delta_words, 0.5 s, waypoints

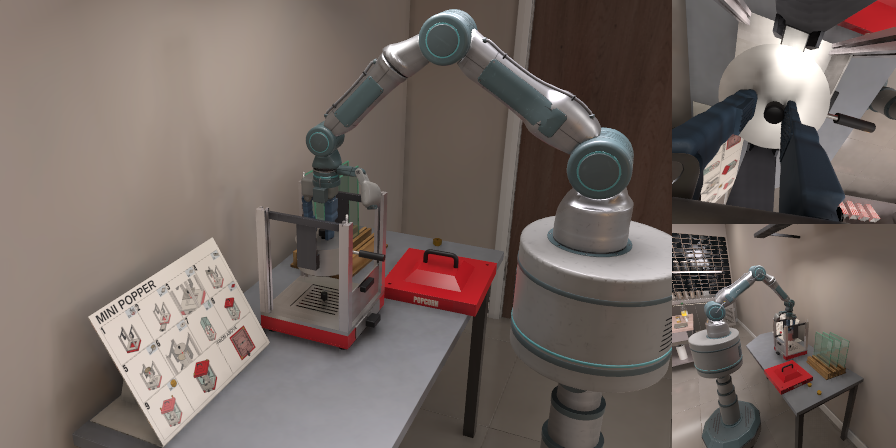R -22 706 1608, 2 100 1, 91 -1 -41, 34. Base. Camera 959, 0 39 92, 100 0 0

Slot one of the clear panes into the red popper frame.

R right 6 up 82 away 3 cw 18 tipleft 1 close 4 B500500500
